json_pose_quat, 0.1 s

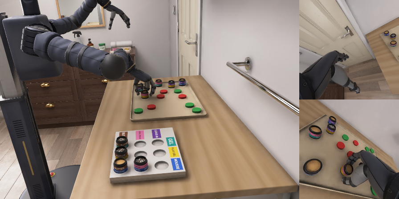R 503 -162 29, 0 0 -100, 90 -44 0, 50, tips 15 14 124, 24 79 126, 6 79 125, -10 40 66, -22 40 60. L 495 269 320, 0 0 -100, -100 0 0, 96, tips 15 12 123, 21 -106 124, 4 -106 125, -13 -107 122, -28 -104 102. Base. Camera 183 -1261 467, 28 88 -38, 95 -32 -6
{"right": {"position": [0.503, -0.162, 0.029], "rotation": [0.001, -0.847, -0.531, 0.002], "gripper": 0.050, "thumb": [0.015, 0.014, 0.124], "index": [0.024, 0.079, 0.126], "middle": [0.006, 0.079, 0.125], "ring": [-0.010, 0.040, 0.066], "little": [-0.022, 0.040, 0.060]}, "left": {"position": [0.495, 0.269, 0.320], "rotation": [0.000, -0.707, 0.707, 0.000], "gripper": 0.096, "thumb": [0.015, 0.012, 0.123], "index": [0.021, -0.106, 0.124], "middle": [0.004, -0.106, 0.125], "ring": [-0.013, -0.107, 0.122], "little": [-0.028, -0.104, 0.102]}, "base": [0.000, 0.000, 0.000]}

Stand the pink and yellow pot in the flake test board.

{"right": {"gripper": 0.044, "thumb": [0.015, 0.018, 0.124], "index": [0.024, 0.075, 0.126], "middle": [0.006, 0.075, 0.125], "little": [-0.021, 0.040, 0.060]}}
